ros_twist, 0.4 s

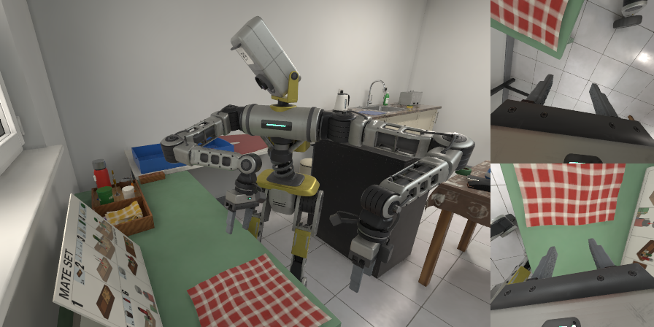R 379 -20 136, 25 -9 -97, 91 -33 26, 61. L 403 341 118, 8 -3 -100, -94 34 -9, 70. Base. Camera 937 290 592, -84 -42 -35, -45 89 -1

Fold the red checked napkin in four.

right_twist: {linear: {x: 0.000, y: 0.000, z: 0.000}, angular: {x: 0.00, y: 0.00, z: 0.00}}
right_gripper: {position: 0.061}
left_twist: {linear: {x: -0.001, y: 0.002, z: 0.000}, angular: {x: 0.00, y: 0.00, z: 0.00}}
left_gripper: {position: 0.070}
cmd_vel: {linear: {x: 0.038, y: -0.002}, angular: {z: -0.390}}
